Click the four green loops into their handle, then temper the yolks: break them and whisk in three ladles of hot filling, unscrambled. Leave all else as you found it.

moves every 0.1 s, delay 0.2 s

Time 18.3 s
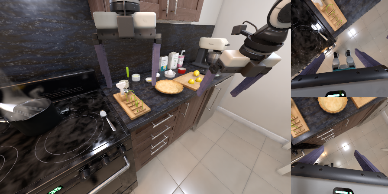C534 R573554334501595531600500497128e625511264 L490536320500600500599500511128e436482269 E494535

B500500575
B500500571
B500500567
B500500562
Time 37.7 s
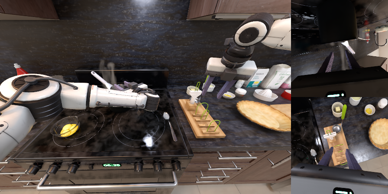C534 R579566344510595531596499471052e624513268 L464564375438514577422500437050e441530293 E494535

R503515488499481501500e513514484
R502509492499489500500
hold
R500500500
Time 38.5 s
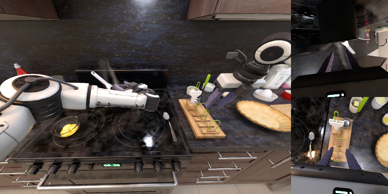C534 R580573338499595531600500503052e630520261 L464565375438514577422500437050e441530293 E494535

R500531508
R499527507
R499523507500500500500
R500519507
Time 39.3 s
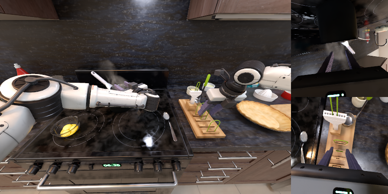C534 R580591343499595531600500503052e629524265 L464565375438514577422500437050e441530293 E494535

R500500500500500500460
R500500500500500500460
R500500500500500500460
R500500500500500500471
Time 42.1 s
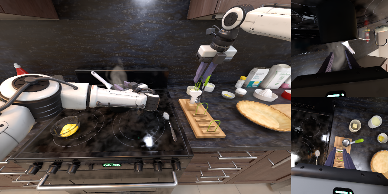C534 R572556369499595530600500503029e607506283 L464564375438514577422500437050e441530293 E494535

R500503498502501499500
R501504498
R500504499
R500506500
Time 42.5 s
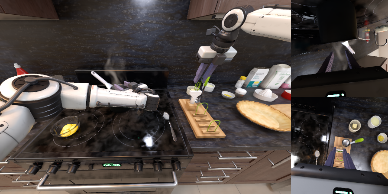C534 R572557368500595532600499502029e608507282 L464564375438514577422500437050e441530293 E494535

R500507500
R500509500
R500511500
R500511500
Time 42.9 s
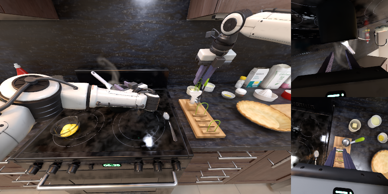C534 R572559368500595532600499502029e609508282 L464564375438514577422500437050e441530293 E494535

R500511499
R501514499499500500500
R502516500
hold
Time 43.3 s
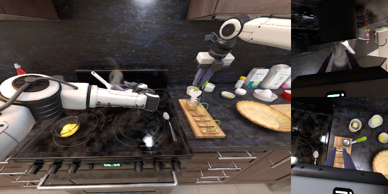C534 R572561369500594533600499502029e610509283 L464564375438514577422500437050e441530294 E494535

hold
R502509499
R502502499
R501497500
R501493500e496493500
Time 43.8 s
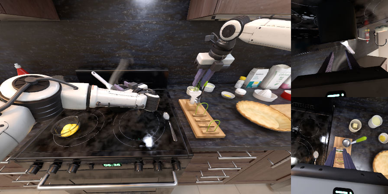C534 R572561368500594534600499502029e610509282 L464565375438514577422500437050e441530294 E494535

R500492500
hold
hold
hold
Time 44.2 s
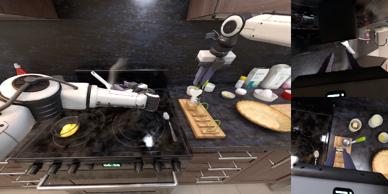C534 R572560368500595532600500502029e609508282 L464564375438514577422500437050e441530293 E494535

hold
R500504500
R500507500500500500524
R501505500
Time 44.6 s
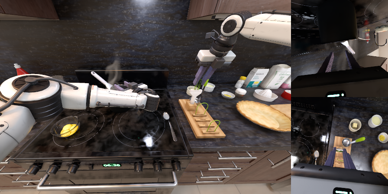C534 R572560368500595532600499502029e609508282 L464565375438514577422500437050e441530293 E494535

hold
hold
hold
hold
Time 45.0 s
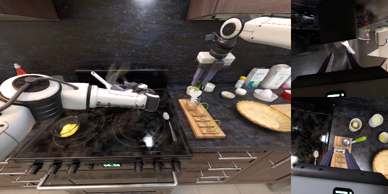C534 R572561368499595532600500502053e609508282 L464565375438514577422500437050e441530293 E494535

R499497499500500499515
R499482494
R500469487
R503474474
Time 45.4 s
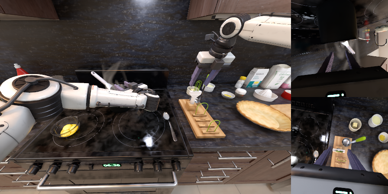C534 R572558367500595532600499502068e609507282 L464565375438514577422500437050e441530293 E494535

R506489462e522499475
R508508457e529507471
R509522455499500501500e531516471
R509529454
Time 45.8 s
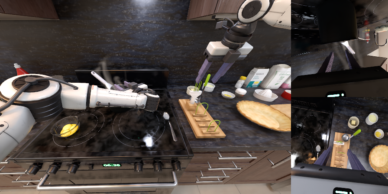C534 R574553352500594533600499502068e618507272 L464565375438514577422500437050e441530293 E494535

R509530454
R509529454498500500500
R509528455
R507525462
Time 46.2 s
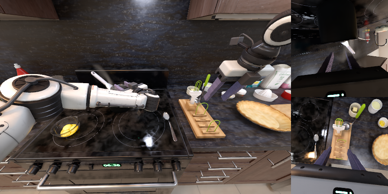C534 R577564335500595533600500502068e628515262 L464565375438514577422500437050e441530293 E494535

R505519470
R503511483
hold
hold
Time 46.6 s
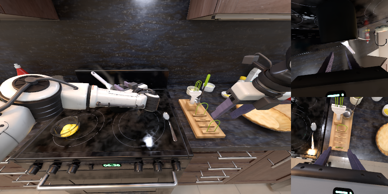C534 R580573319500595532600500502068e636528250 L464565375438514577422500437050e441530294 E494535

hold
R500515504499499501500
R499529507
R500531508499499500500
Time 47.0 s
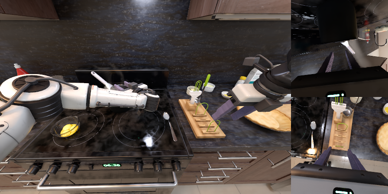C534 R580576320499595531600500503068e636529251 L464565375438514577422500437050e441530294 E494535

R499527508
R499523507
R500519506e499499502
R500511504
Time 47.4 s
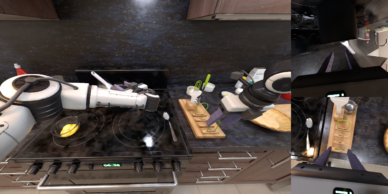C534 R580587323499595530600500504068e635530252 L464565375438514577422500437050e441530293 E494535

hold
hold
R500500500500500500460
R500500500500500500460
R500500500500500500460
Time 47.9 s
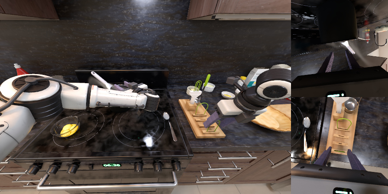C534 R580591324499595530600500504068e635530252 L464565375438514577422500437050e441530293 E494535

hold
hold
R500500500500500500460
R500500500500500500490
R500500500500500500490
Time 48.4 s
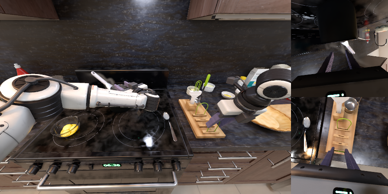C534 R580591324499595530600500504044e635530252 L464565375438514577422500437050e441530293 E494535

R500500500500500500490
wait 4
R500486500501500500500
R500471500501501500500
R500461500
R500455501
R499452503
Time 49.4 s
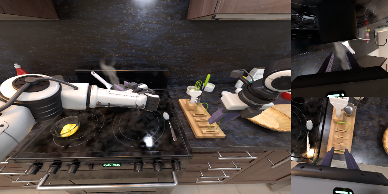C534 R580580324499595531600500503044e635528253 L464565375438514577422500437050e441530293 E494535

R498454508e492476509
R495464523e486470516
R492476538
R490486546
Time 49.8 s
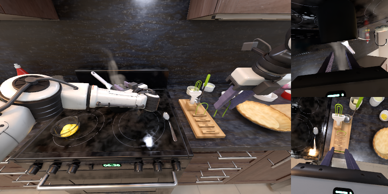C534 R579561330499595531600500503044e631517258 L464565375438514577422500437050e441530294 E494535

R490491549
R489493549
R490494548e472487528
R493497541502500500500e476491522
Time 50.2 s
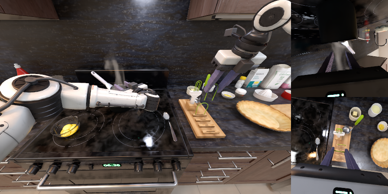C534 R574555350499596529600500503044e619508272 L464565375438514577422500437050e441530293 E494535

R497501532e482497518
R499504526e486500515
R500505522
R500504513
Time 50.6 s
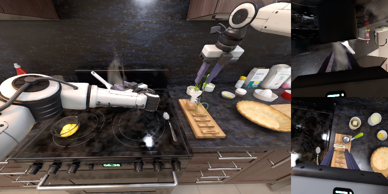C534 R572555364499595530600500503044e611506279 L464564375438514577422500437050e441530293 E494535

R500501504
hold
hold
R500502499
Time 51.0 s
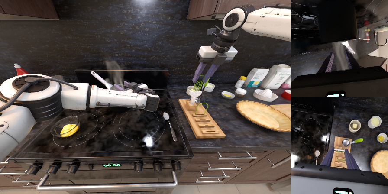C534 R572556369499595531600500503044e608506283 L464565375438514577422500437050e441530293 E494535

R499503499501501500500
R499504499
R500504500
R500506500
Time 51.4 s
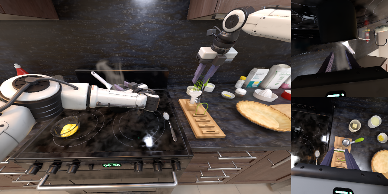C534 R572557368499595532600500502044e608507282 L464565375438514577422500437050e441530293 E494535

R500507500
R501509500
R500511500
R500511500
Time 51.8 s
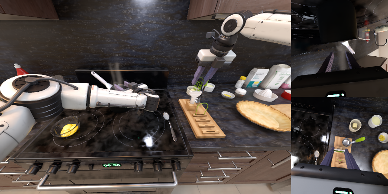C534 R572560368499595532600500502044e609508282 L464565375438514577422500437050e441530293 E494535

R500511499
R501514499
R501516500
hold
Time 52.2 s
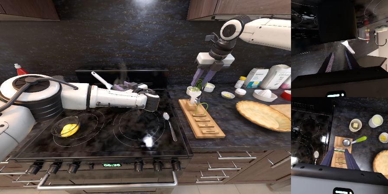C534 R572562369499594534600500502044e610509282 L464565375438514577422500437050e441530294 E494535

hold
R502509500
R502502500
R501497500
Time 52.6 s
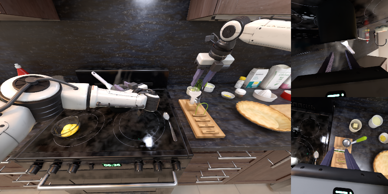C534 R572562369499594534600500502044e610509282 L464565375438514577422500437050e441530294 E494535

R500493500
R500492500e496494500
Re498495499
hold
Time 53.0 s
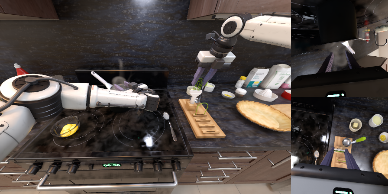C534 R572560368499595532600500502044e609508282 L464564375438514577422500437050e441530293 E494535

hold
R500504500
R500507500500500500524
hold
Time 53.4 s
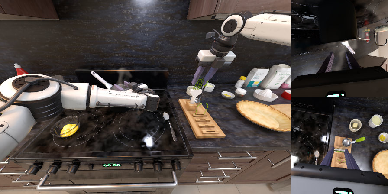C534 R572560368499595532600500502044e609508282 L464565375438514577422500437050e441530293 E494535

R500501500
hold
hold
hold
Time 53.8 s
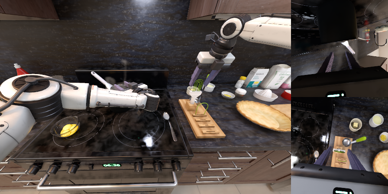C534 R572561368499595532600501502068e609508282 L464565375438514577422500437050e441530293 E494535

R500498499500500500515
R500486495
R501475490
R503477483
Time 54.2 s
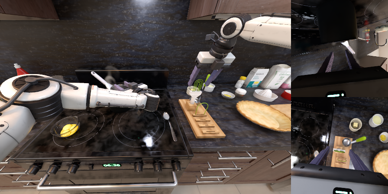C534 R572559367499595532600500502083e609508281 L464565375438514577422500437050e441530293 E494535

R506489477
R510510477499500500500e518504483
R511529478
R511538479499499500500
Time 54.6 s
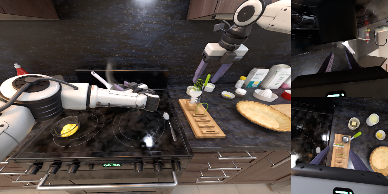C534 R574553360499595532600500502083e613506277 L464565375438514577422500437050e441530293 E494535

R510538479
R508530482
R506522487
R503512493
